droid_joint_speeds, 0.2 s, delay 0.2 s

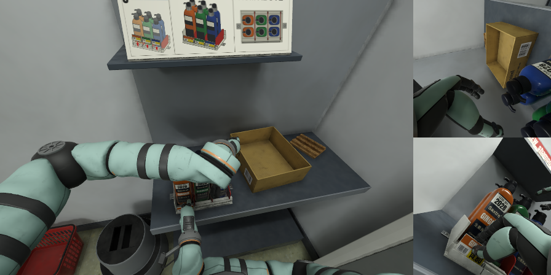R joints 17 13 -70 102 -35 -98 122, 384 0 864, 70 2 -71, 70 -17 69, 2, tips 12 31 104, 18 45 106, 3 46 106. L joints 86 16 -73 108 52 -99 50, 448 -130 1085, 76 22 -61, -29 96 -2, 63, tips 13 -2 105, 17 -78 105, 3 -77 105. Torso joints 301. Base. Head -11 38. Camera 112 -18 1438, 73 -15 -67, -19 -98 1

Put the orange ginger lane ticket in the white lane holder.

[0.00, 0.00, 0.00, 0.00, 0.00, 0.00, 0.00, 0.85, -0.002, -0.031, 0.000, 0.003, 0.039, 0.005, 0.000, 0.023, 0.004, 0.00, 0.00, 0.00, 0.00, 0.00, 0.00, 0.00, 0.21, 0.000, 0.000, 0.000, 0.000, 0.000, 0.000, 0.000, 0.000, 0.000, 0.000, 0.000, 0.000, 0.00, 0.00, 0.00]
